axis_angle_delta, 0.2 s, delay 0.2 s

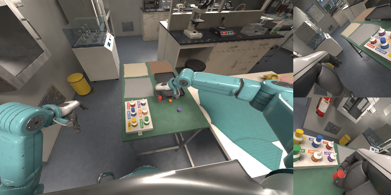R 511 -151 944, 0 0 -100, 68 73 0, 16, tips 14 28 124, 21 60 126, 4 59 125. L 379 254 1020, 0 0 -100, -100 0 0, 96, tips 15 12 123, 21 -106 124, 4 -106 125. Base. Head -8 50. Camera 123 -11 1426, 64 -9 -77, -14 -99 0

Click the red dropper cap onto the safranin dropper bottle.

right position: 2.0 8.4 0.0; rotation: -0.09 -1.00 0.01 0.2; gripper: 0.2; thumb: 0.1 0.7 -0.2; index: 0.0 -0.5 -0.1; middle: 0.0 -0.2 -0.1
left position: 0.0 0.0 0.0
base: 0.0 0.0 0.0
head: -0.1 0.0
